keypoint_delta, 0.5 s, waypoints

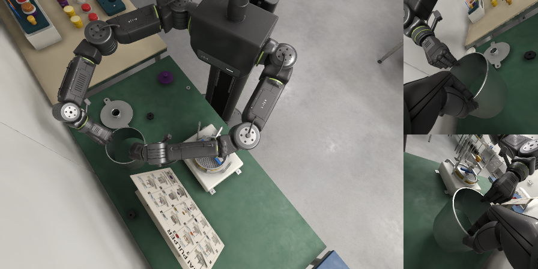R -313 900 320, -1 100 0, 92 1 -39, 0, tips 13 35 104, 14 43 105, 6 38 53, -8 35 47, -18 35 43. L -172 902 259, 0 100 -1, 92 -1 -39, 0, tips 13 -36 103, 14 -45 105, 6 -38 52, -9 -35 47, -18 -35 43. Base. Camera 1844, 7 93 36, 100 -7 0

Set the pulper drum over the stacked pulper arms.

R624338522497499505503500497t503525486i506473484m500500500r500500500l500500500 L615336507505500496499500505t504476486i506526485m500500500r500500500l500501500 B500500500
